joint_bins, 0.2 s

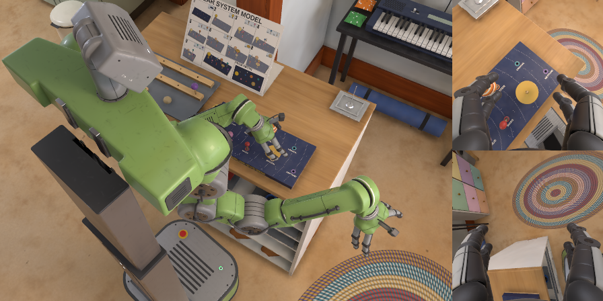R joints 52 -10 54 85 132 132 -94, 378 -574 1076, 26 -33 -91, -96 6 -29, 126, tips 18 -74 147, 18 74 147, -18 74 147, -18 -74 147. L joints -42 -9 42 84 147 103 -121, 466 -141 997, 39 -33 -86, -64 -77 0, 98, tips 18 57 148, 18 -57 148, -18 -55 148, -18 55 148. Torso joints 815. Base. Camera -215 -575 2260, 36 37 -85, 67 -74 -3

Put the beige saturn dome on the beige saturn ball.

128 128 128 128 128 128 128 255 128 128 128 128 128 128 128 128 128 128 128 128 128 128 128 128 128 128 128 255 128 134 127 128 121 127 128 120 127 128 136 127 128 128 128 128
